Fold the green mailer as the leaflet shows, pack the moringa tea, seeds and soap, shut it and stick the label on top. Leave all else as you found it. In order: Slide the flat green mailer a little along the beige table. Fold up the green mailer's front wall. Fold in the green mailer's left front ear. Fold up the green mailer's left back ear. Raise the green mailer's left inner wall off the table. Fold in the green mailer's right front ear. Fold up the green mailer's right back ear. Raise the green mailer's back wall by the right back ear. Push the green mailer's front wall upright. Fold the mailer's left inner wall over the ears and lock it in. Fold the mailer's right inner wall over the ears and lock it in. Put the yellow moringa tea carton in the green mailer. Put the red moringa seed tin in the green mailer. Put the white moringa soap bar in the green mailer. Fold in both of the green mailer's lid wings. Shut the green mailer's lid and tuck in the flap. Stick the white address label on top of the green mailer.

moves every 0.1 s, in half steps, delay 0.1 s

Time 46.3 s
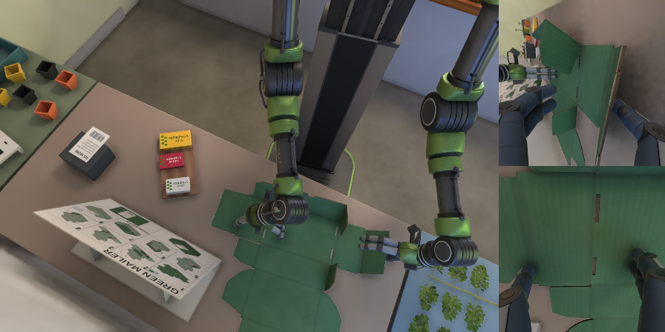C564 R509766323500600499598500478126t500425646i512574647m488574646e523680401 L588757306420553526551585483070t500545645i512458647m488458647e626683376

L469442510499500497500
L459434513499500496500t500497501
Ri500496502m500499501 L445430519498500493500
Rt500505502 L431432522497500490500t500495501
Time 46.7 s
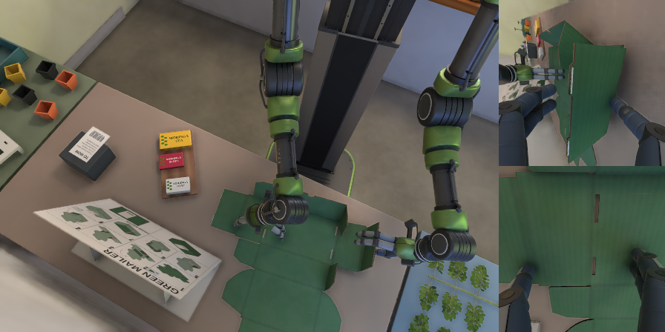C564 R509766323500600499598499478126t500424646i512573647m488573647e522680401 L584749308421555526552583483073t500547645i512458647m488458647e625684380

L416438528496500488500
L404450532496500486500t500496500
Ri500497502 L396466536495500483500
L411478530497500484500t500499500
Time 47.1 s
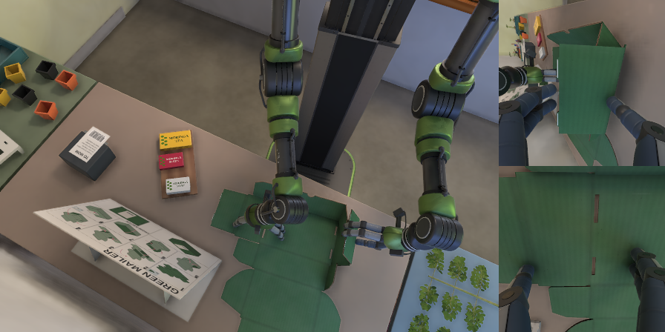C564 R509766323501600499598499478126t500424645i512573647m488573647e522680401 L572739311425562524559579481068t500542646i512458647m488458647e622685385

Ri500497501m500500501 L442488520497500490500
Rm500499500 L475476506498500493500t500501500
Rm500499500 L494450498496500492500
L501422492497500490500
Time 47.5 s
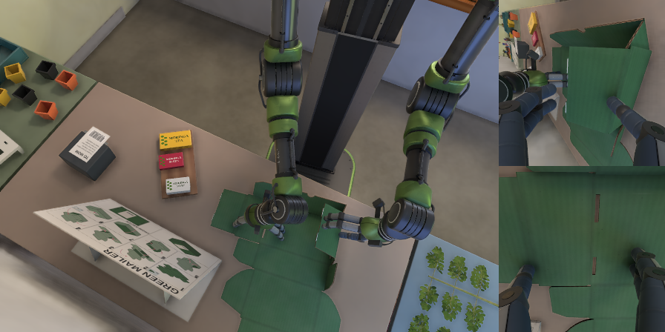C564 R509766323501600499598499478126t500425646i512574647m488574647e522680401 L561736315430568522565574479069t500543646i512458647m488458647e620685387

Rt500505501 L502404488
Ri500497501 L501414490
L499446496
Rt500505502 L501476498
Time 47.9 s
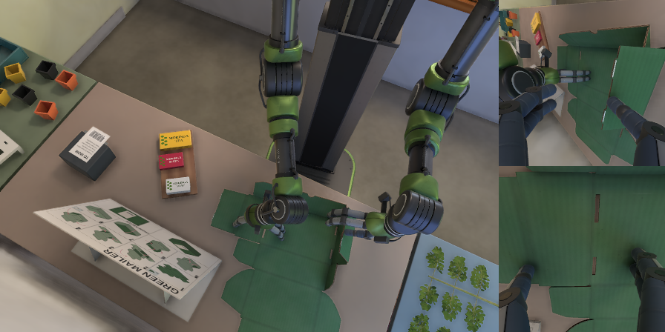C564 R509766323501600499598499478126t500425645i512574647m488574647e522680401 L561722313433571521568570478069t500543646i512458647m488458647e619685384

Rm500499500 Lt500501500
hold
hold
R502498507t500508501i500494500m500495500 L488512498494508492500t500504500i500496500m500496500
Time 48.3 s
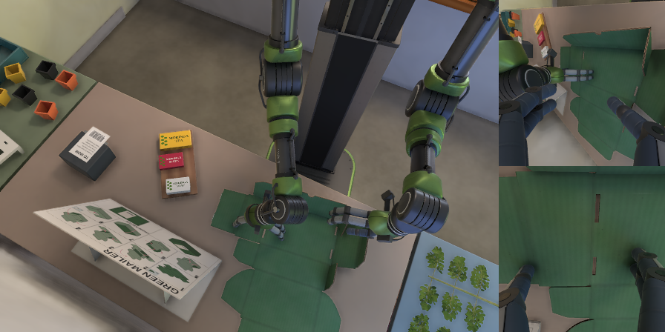C564 R509766323501600499598499478126t500425645i512574647m488574646e522680401 L561719313433571522568570478069t500544646i512458647m488458647e618684383

R503482510501500498500t500514501i500487500m500487501 L475526493489516483500t500512500i500487500m500487500
R505464517496502486500m500487500 L465536492485520478500t500520500i500480500m500480500
R504450525492506474500t500512500i500488500m500488500 L462540493483522477500t500525499i500480500m500480500
R501446539487508464500t500511500i500489500m500489500 L463542496481522476500t500519500i500483500m500483500
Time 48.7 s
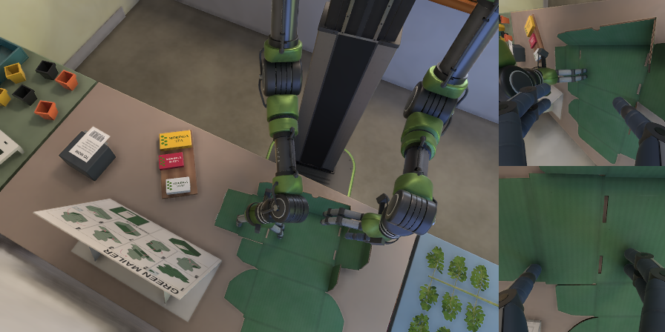C564 R510764324503600499597497478109t500436646i512563647m488563647e522681403 L559723312440576523571564471093t500555646i512446647m488446647e616684382

R498452548487510459500t500511500i500488500m500488500 L466546501481522474500t500511499i500487499m500487499
R493462555486510457500t500511500i500488500m500488500 L471550503481522474500t500504500
R486472557487510457500t500502500i500500499m500499500 L475554504481522474500
R484480558487510457500t500514499i500490500m500490500 L481558506481522476500
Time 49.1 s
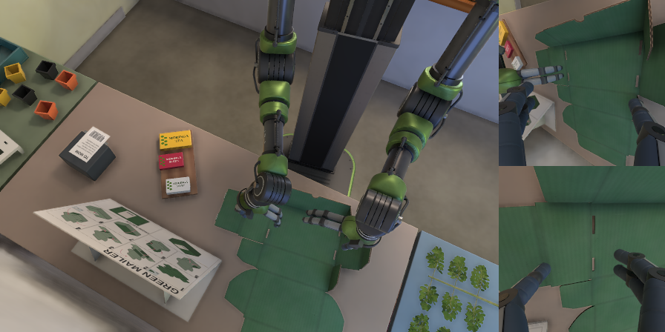C564 R510756331524597492593475474083t500450646i512549647m488549647e519685416 L553731311454586521574550455126t500575645i512427647m488427647e612683380

R481486559487508457500t500502500i500496500m500496500 L485560512481522476500
R483488560486508457500t500503500i500495500m500495500 L488562515481522476500
R484492562485510459500t500499500 L491562518483522475500
R489494562485510459500 L495564520483522475500
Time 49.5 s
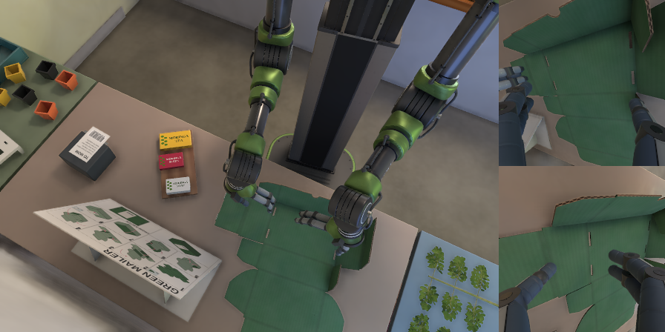C564 R507753340546587483582451472071t500456646i512544647m488544647e519686428 L550741312469594516573534441126t500575646i512426646m488426646e609683381

R491498561487512459500 L497564520481522474500
R494500559487518466500 L497566520481522476500
R497504556485526471500 L497566520481522476500
R502506556485532476500 L500568519483522477500
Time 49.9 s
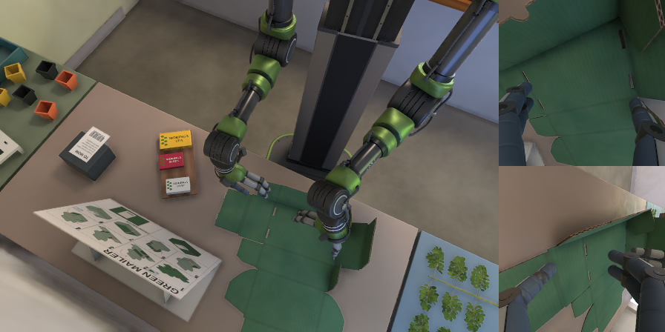C564 R506752350563572472566431472070t500456646i512543646m488543647e521687437 L550752315485598510569517430126t500575646i512426646m488426646e606683383

R509508554486536478500 L502566520483522477500
R516508544486538480500 L501554515
R527508531486538480500 L498538512493508491500
R536508513486538480500 L497528509
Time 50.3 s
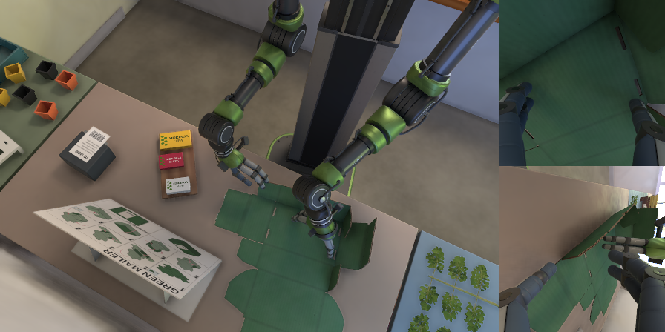C564 R506753358565560454550420466070t500456646i512543646m488543647e528686447 L550763318499600501561502421126t500575646i512426646m488426646e603682384

R538506501488536481500 L497524508
R529504497490526486500 L498516506
hold
Li500501501m500501501
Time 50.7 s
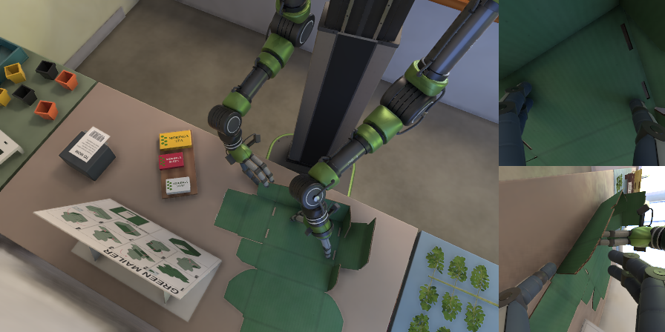C564 R512754359560550437534413464070t500456646i512543646m488543647e534684453 L549766318500600500560500420126t500576645i512425646m488425646e602681383

R502500501500502500500 L502514505
R500500500
hold
Lt500498501i500502501
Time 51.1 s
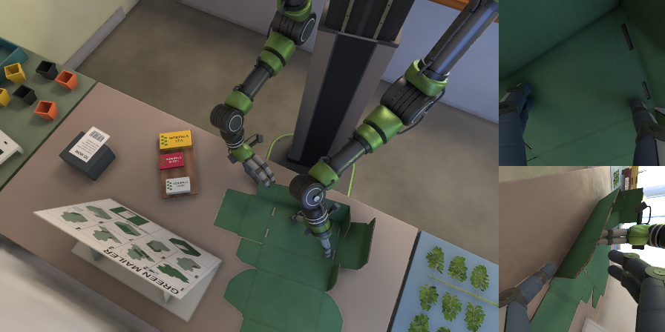C564 R512754359559549435532413464070t500456646i512543646m488543647e534684454 L549766319500600500560500420126t500576645i512425647m488425647e602681383

Lm500502501
hold
R503500497
hold
Lt500497501
R501500498
hold
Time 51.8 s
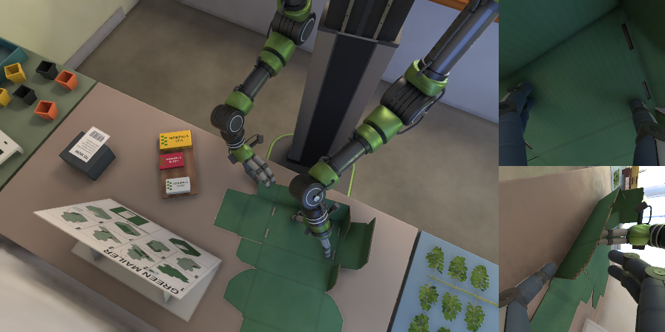C564 R513754358559549435533413464070t500456646i512543646m488543647e534684454 L549766319500600500560501420126t500576645i512425647m488425647e602681383

hold
Lt500497501
R517494493
R545486482 Li500503500
R571478472
R586474467 Lt500496502i500503501m500503501
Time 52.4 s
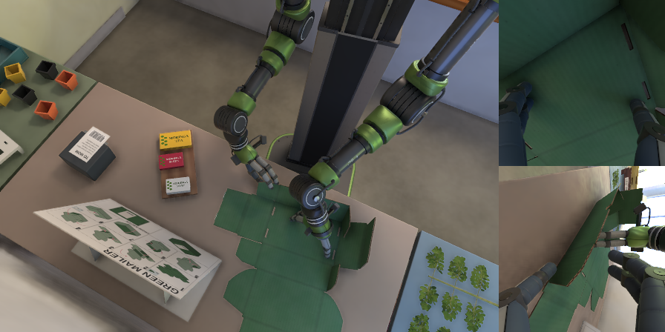C564 R517753357559549435533413464070t500456646i512543646m488543647e533684455 L549766319499600500560501420126t500576645i512426646m488425647e602681383

R577472455
R549468439
R524472438 Lm500503501
R507482456
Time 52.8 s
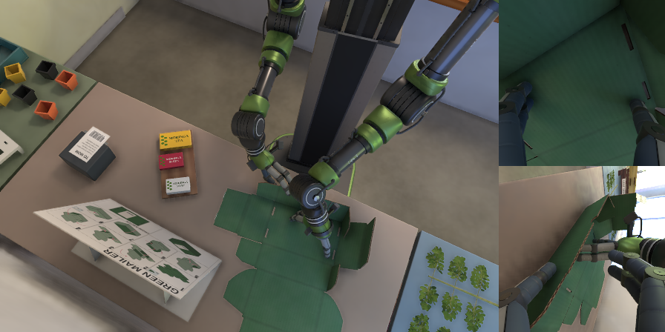C564 R528748349558549435533413464071t500455646i512543646m488543647e529684458 L549766319499600500560500420126t500576645i512426646m488426646e602682383

R495498485
R477512511
R463524527 Li500503502
R456530535t500501500 Lt500495502m500504501
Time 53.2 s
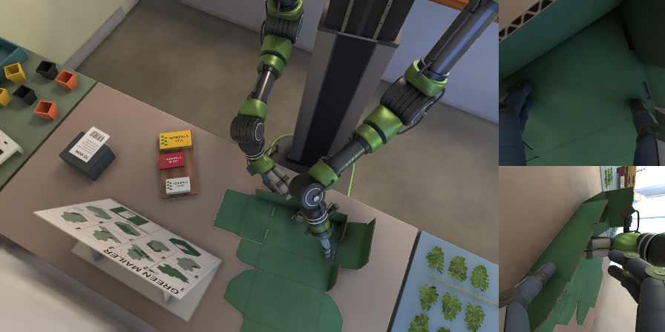C564 R526748346559549435532413464070t500456646i512543646m488543647e527685455 L549766318499600500561500420126t500576645i512425646m488425646e602681383

R453534538500502500500
R453534538
R455526520500498500500 Li500504501
R458510485499490502500
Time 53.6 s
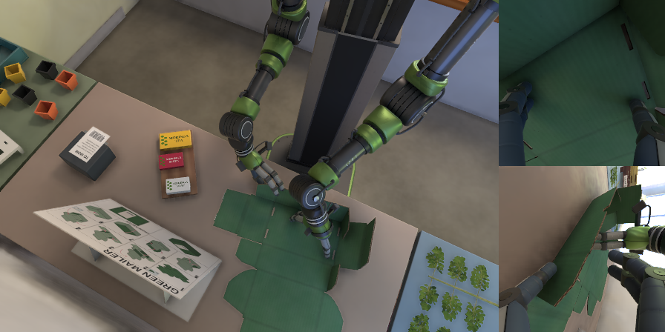C564 R518753352558548435532412464070t500456646i512543646m488543647e530684454 L549766318500600500561500420126t500575645i512425647m488426646e602681383

R469496451499482502500 Lm500503502
R482488430500478500500
R501488426500476500500t500499500 Li500504502
R518488430500476500500 Lm500504502
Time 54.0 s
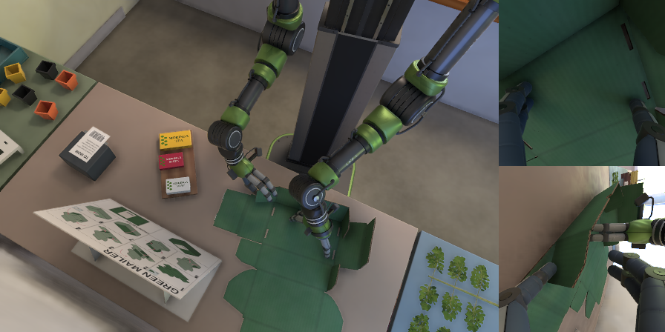C564 R513753345564548441535412467070t500456646i512543646m488543647e526686446 L549766318500600500561500420126t500575645i512425646m488426646e602681383

R535492438500474500500
R548498449500472500500
R558502461500472500500t500501500
R566504474500470500500 Li500505502
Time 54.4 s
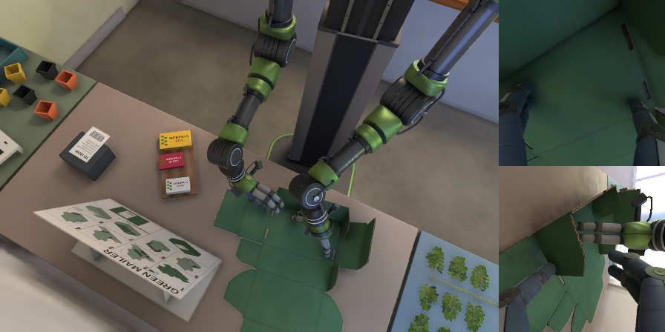C564 R519752335573548451540412473071t500455646i512543646m488543647e520687435 L549766318499600500561500420126t500575645i512426647m488426647e602681383

R567506490500470500500 Lt500495503
R567506502500470500500
R564508518500472500500t500501500
R557508526500476500500 Lm500504501
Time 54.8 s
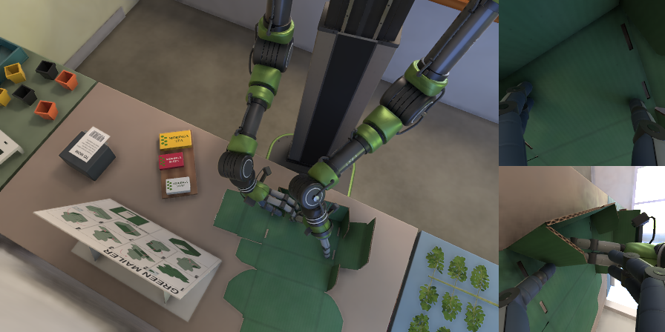C564 R530753334580549464544413480071t500455646i512543646m488543647e519686429 L548766318500600500561500420126t500575646i512426647m488426647e602681383

R542506525500482500500 Lt500494502
R526504517t500501500
R494498498 Lt500494501
R459488473
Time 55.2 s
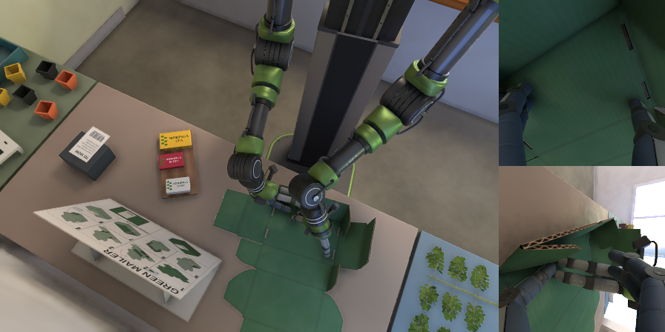C564 R536754338583549472546413484071t500456646i512543646m488543647e519687430 L549766318500600500561500420126t500575646i512426647m488426646e602681383

R425482467t500501500
R402486485 Lm500505502
R394492493499502502500 Li500506502
R398498483501506504500t500499500
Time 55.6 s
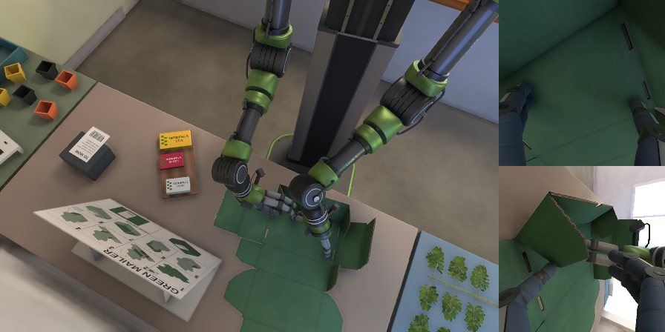C564 R524752334583548472546412484070t500457646i512543646m488543647e517686424 L549766318500600500560501420126t500575645i512425646m488425646e602681383

R403500464502508507500
R407504450504510508500
R410504443505512510500 Lt500495503i500506502
R414506438505512510500
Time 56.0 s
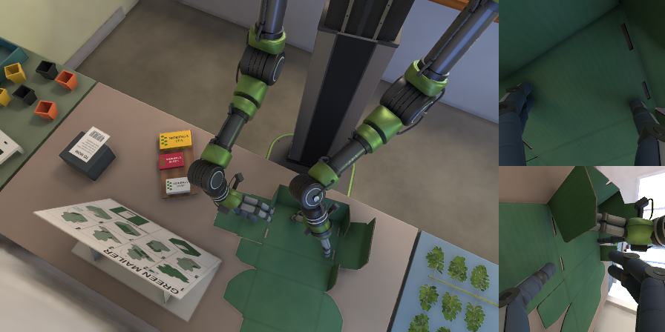C564 R508753328580551469548414482070t500456646i512543646m488543647e511684417 L549766318499600500560501420126t500575645i512425646m488426646e602681383

R423510429505514510500
R438514417503512510500 Li500506502
R458514426504510508500 Lt500494502m500505502
R479510450
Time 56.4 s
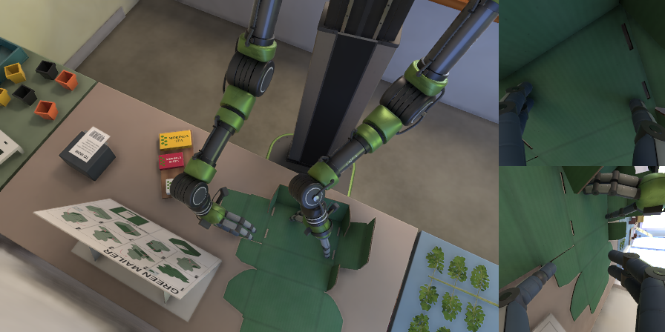C564 R495755316575556465550417476070t500456646i512543646m488543647e503679403 L548766319500600500560500420126t500576646i512426646m488426646e602682383

hold
R500500494499502502500 Li500506503m500506503
R502498501 Li500507503
hold
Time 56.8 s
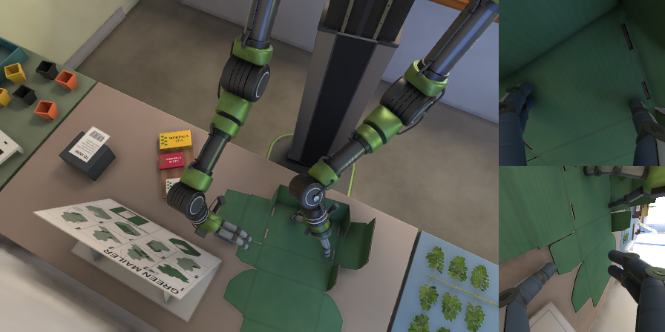C564 R493756311574557464551418474070t500456646i512543646m488543647e499675397 L548766318500600500560500420126t500575645i512426646m488426647e602682384

hold
R505512498
R510522497
R515520495
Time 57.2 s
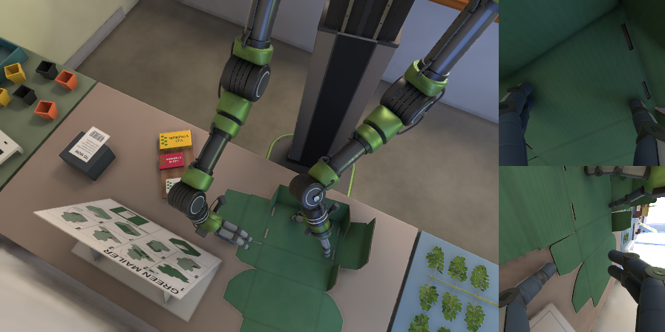C564 R494757311573557463551418474070t500456646i512543646m488543647e500675397 L548766318499600500560501420126t500575645i512426647m488426647e602682383

R521512495
R525506494 Lm500506502
R527504495499500497500 Lt500494503
R515498499494500487500t500496500
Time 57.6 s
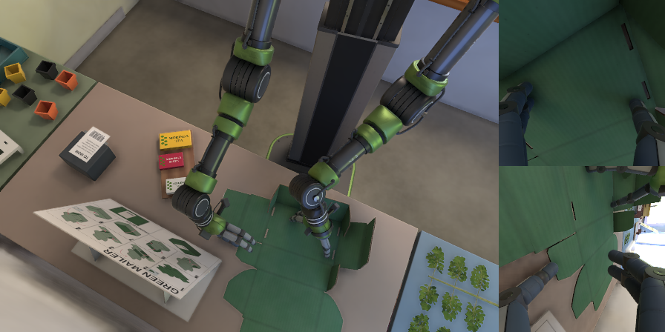C564 R496758310573557463552418475068t500458645i512543646m488543647e500675395 L548766319499600500560501420126t500575645i512426647m488426647e602682383

R508492503489500477500 Lm500505501
R505486504490500475500t500498501
R505482504491500478500 Li500505502
R512474502
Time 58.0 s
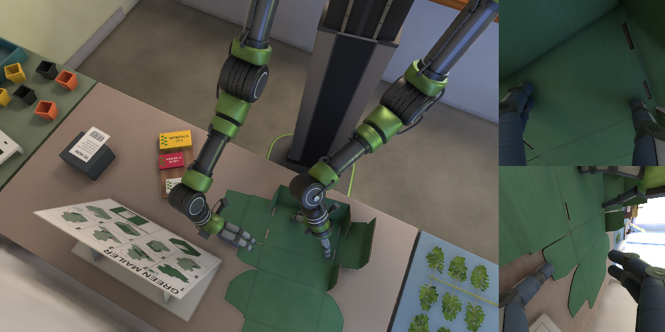C564 R496756310578549461544413479074t500452645i512543646m488543647e498674395 L549766319500600501561501421126t500576645i512427647m488427647e602682383

R517466500t500505500 Lt500492503m500504502
R527462497t500507500
R534460495t500509500
R541462493t500509501 Li500504501m500503501
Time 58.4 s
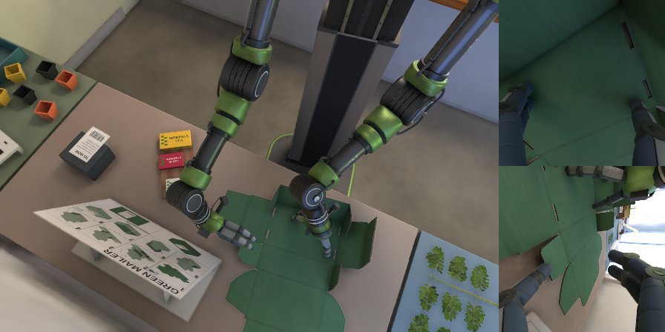C564 R497751309579546460541411481076t500450645i512543646m488543647e499676397 L549766319500600501561501421126t500575646i512427647m488427647e602682383

R546464491t500509501
R548468489t500507501 Lt500493502m500502501
R551474486501500496500 Li500503501
R556482486503500499500t500499500
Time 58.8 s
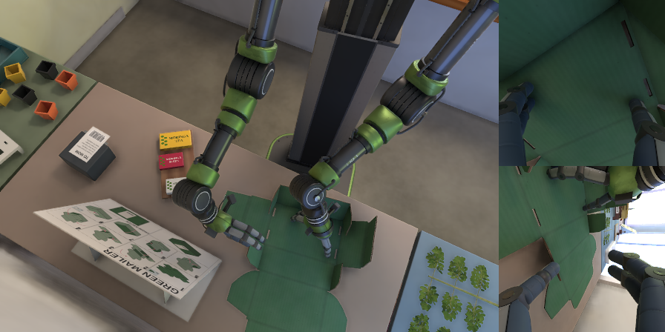C564 R504744308580545460541411480064t500462646i512543646m488543647e503678400 L549766319500600500561501421126t500575646i512427647m488427647e602682383

R555490483501500503500t500496500 Lm500502501
R557498484502500505500t500495500 Li500503502m500502501
R555506483502500505500t500495500
R552518484t500496500
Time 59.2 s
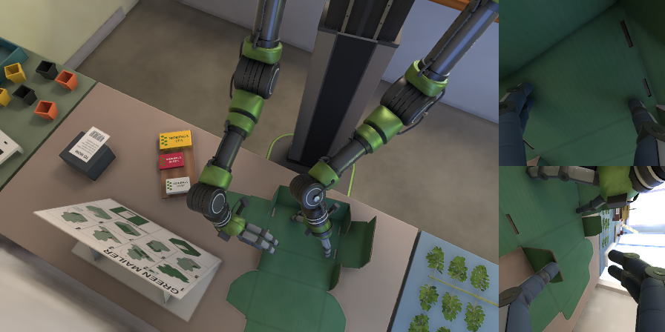C564 R513743305579548461543412479067t500459646i512543646m488543647e506679401 L549766318500600500561500421126t500574646i512426647m488426647e602682383

R550530486t500497500 Lt500495502
R545538486t500497500
R540540489
R533540490 Lt500496502
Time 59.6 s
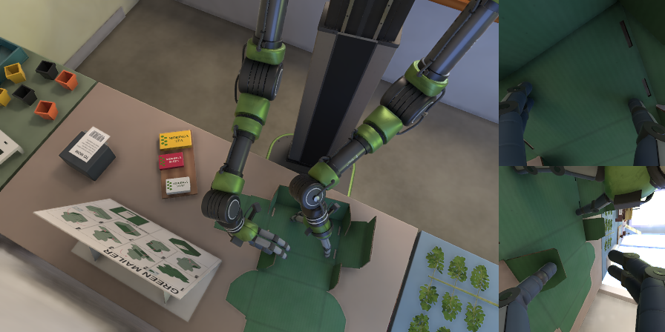C564 R521748302578548461543413478070t500456646i512543646m488543647e509678399 L549766318500600500561500420126t500574646i512426647m488426647e602682383

R526538492
R518528496
Lt500496502i500504501
Rt500500499
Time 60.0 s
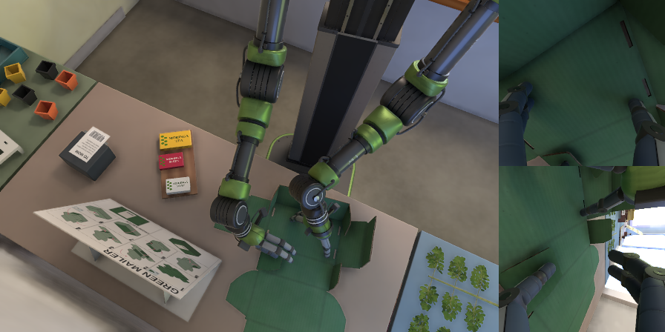C564 R525754301578548461543412479071t500455646i512543646m488543647e510677395 L549766318500600500561500420126t500574646i512426647m488426647e602682383

hold
Li500504501m500502501
Rt500500501 Lt500497501
R498498499501500503500t500504501i500497500m500497500
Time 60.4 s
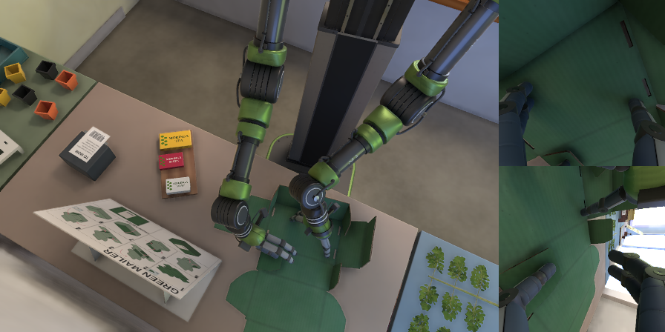C564 R525754301578548461543412479071t500455645i512543646m488543647e510677395 L549766319500600500561500420126t500574646i512426646m488426647e602682383

R485480499506496508500t500506501i500495500m500495500
R472462496509490516500t500505500i500495500m500495500
R461460495511488523500t500505500i500495500m500495500
R459474496512490525500t500505500i500495500m500495500
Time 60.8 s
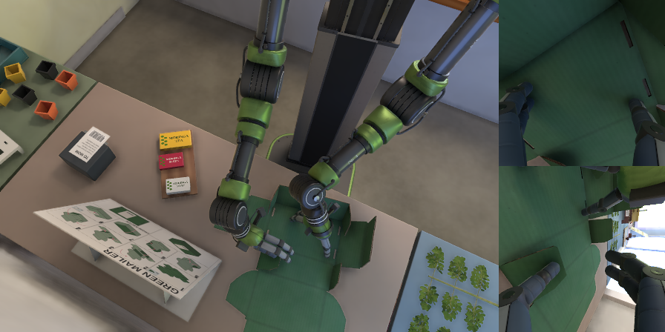C564 R522751301577554465549416477061t500461646i512539646m488539647e510676395 L549766319500600500561500420126t500574646i512426646m488426647e602682383

R460488499512492525500t500505500i500495500m500495500
R460494499512492525500t500505500i500495500m500495500
R465502498513492528500t500505500i500495500m500495500 Lt500498501
R473512499515490531500t500505500i500495500m500495500 Li500503502
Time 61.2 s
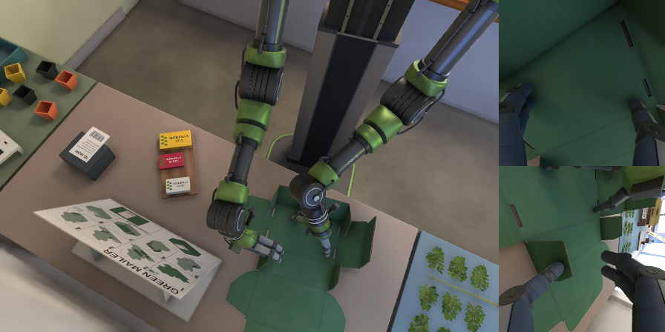C564 R515748301569567473562426475049t500467646i512533647m488533647e509675392 L549766319500600500561500420126t500574646i512426646m488426647e602682383

R480518497516490533500t500505500i500495500m500495500
R480518495517490536500t500506500i500495500m500495500 Lm500501501
R480520497518490538500t500506500i500495500m500494500
R480518497517490536500t500506500i500495500m500494500
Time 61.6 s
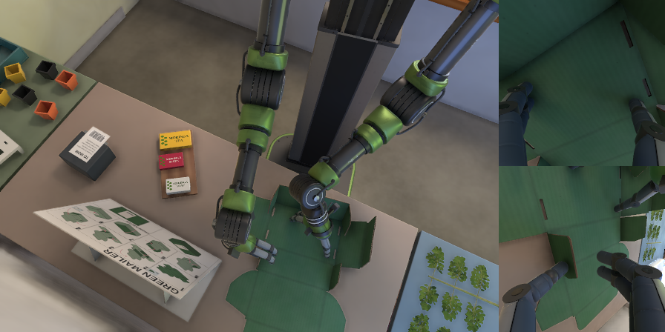C564 R511752300556581483576441472037t500473646i512528647m488527647e510672386 L549766318499600500561500420126t500575646i512426647m488426647e602682383

R485514499512492525500t500506500i500495500m500494500 Lm500501500
R489510500507496515500t500506500i500495500m500494500
R493506502t500506500i500495500m500494500
R492504504t500506500i500495500m500494500
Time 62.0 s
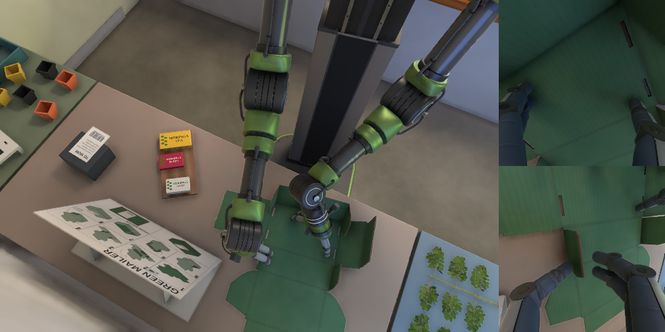C564 R508754300545589491585455472023t500481646i512522647m488520647e511668381 L549766318500600500561500420126t500575646i512426647m488426647e602682383

R495504502t500506500i500495500m500494500
R495504502t500506500i500495500m500494500 Lt500499500
R495504502t500506500i500495500m500494500
R495502502t500506500i500495500m500494500
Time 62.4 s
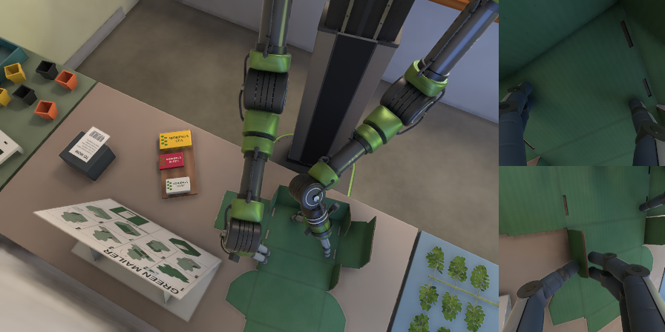C564 R507755301544589491585455472009t500488646i512516647m488513647e511668380 L549766319500600500561500420126t500575646i512426647m488426647e602682383

R493502502t500506500i500495500m500494500 L504520506i500504501
R495502502i500495500m500494500 L504526506
R495504502t500500499i500495500m500499499 L504528506
R494504504i500495500
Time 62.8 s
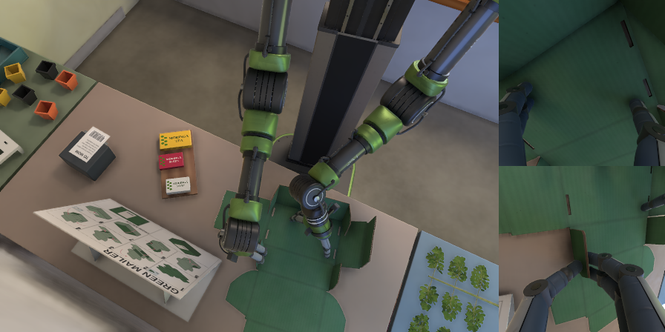C564 R506755301544589491585455472001t500492647i512511647m488510648e511668380 L549766319499600500560501420126t500575645i512426646m488426647e602681383

R497498509496500501500t500507498i500498499m500494498 Lt500498501
R503490516493500502500t500511496i500496498m500491497
R505486521486500504500t500514494i500494496m500489496
R507486522481500506500i500492496m500488495
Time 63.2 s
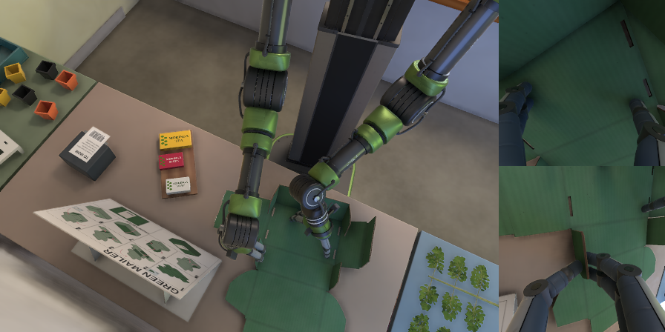C564 R505755302544589489585455473000t500493646i512510647m488509648e511670383 L548766318499600500560501420126t500575645i512426646m488426646e602681383

R507488522476500507500
R508490520474500508500 Lt500498502
R508490520474500508500
R508490520475500506500
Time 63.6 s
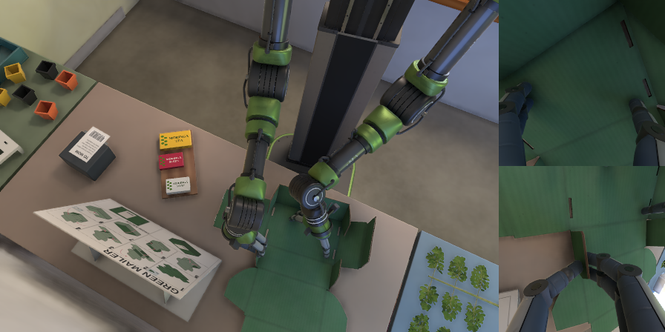C564 R506753305540589477587456479000t500494646i512510647m488509647e514677396 L548766318499600500560500420126t500575646i512425646m488425646e602681383

R508492520475500506500 Li500505502m500502501
R506492519475500506500 Lt500499500
R507494522474500508500
R507494522474500508500 Li500506503
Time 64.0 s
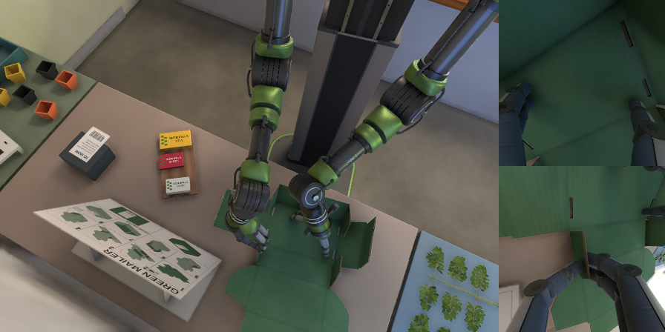C564 R507752308536586464589456485000t500494646i512510647m488509647e516682408 L548766319500600500559500420126t500575646i512425646m488425646e602681383

R507496522474500508500 Lm500503501
R507496522474500508500 Lm500503502
R507498522474500508500
R508498520475500506500
